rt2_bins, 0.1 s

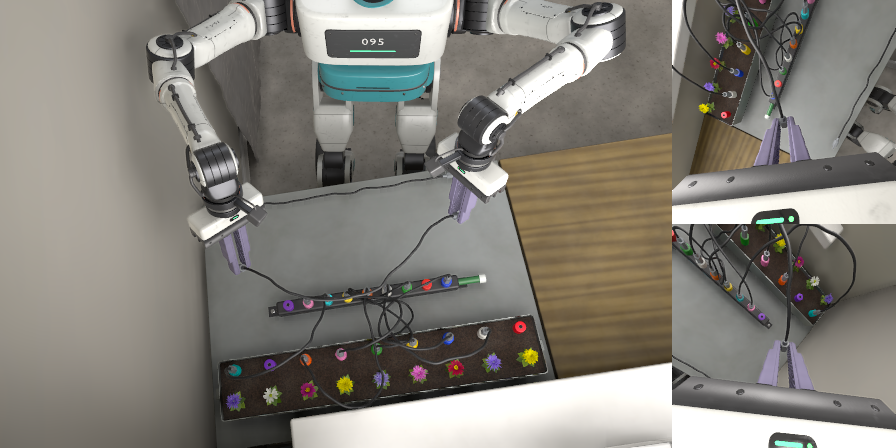R 641 -243 1047, 37 -2 -93, 67 -69 28, 14. L 518 182 1038, 24 -1 -97, -73 -66 -17, 14. Base. Camera 919 28 2081, -33 -8 -94, -5 100 -6

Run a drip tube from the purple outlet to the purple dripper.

0 136 130 127 139 122 120 255 135 125 132 119 122 133 255 128 128 128
